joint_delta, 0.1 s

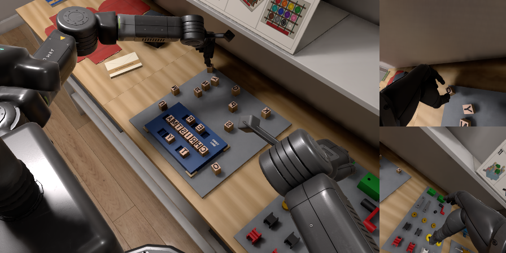R joints 132 59 -111 128 -103 74 -109, 434 -211 1031, 0 0 -100, 100 0 0, 96, tips 15 -12 123, 21 106 124, 4 106 125, -13 107 122, -28 104 102. L joints 94 40 -106 70 58 -63 80, 654 346 845, 0 -1 -100, -80 -60 0, 15, tips 15 -26 124, 15 -68 126, 6 -43 74, -10 -40 66, -22 -40 59. Torso joints 249. Base. Camera 115 -338 1612, 32 52 -79, 77 -63 -11

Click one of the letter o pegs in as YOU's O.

L497499499498497503500501t500500500i500501500m500500500r500500500l500500499 B500500500
